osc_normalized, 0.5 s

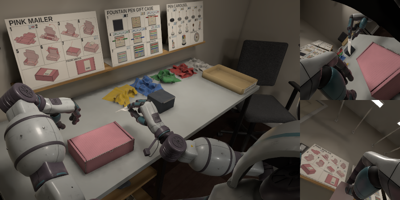R 717 -75 187, 95 -6 -31, 29 -15 94, 0, tips 21 49 153, 25 65 155, 9 56 78. L 848 152 139, 25 -27 -93, 12 96 -24, 25, tips 21 -35 153, 30 -81 155, 6 -81 154. Base. Camera 109 525 763, 55 -65 -52, -72 -69 10

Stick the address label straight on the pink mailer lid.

[-0.013, 0.655, -0.011, -0.006, -0.040, -0.029, 1.00, 0.000, 0.000, 0.000, 0.000, 0.000, 0.000, 0.000, 0.000, 0.000, 0.000, 0.000, 0.000, 0.000, 0.000, 0.000, 0.57, 0.000, 0.000, 0.000, 0.000, 0.000, 0.000, 0.000, 0.000, 0.000, 0.000, 0.000, 0.000]
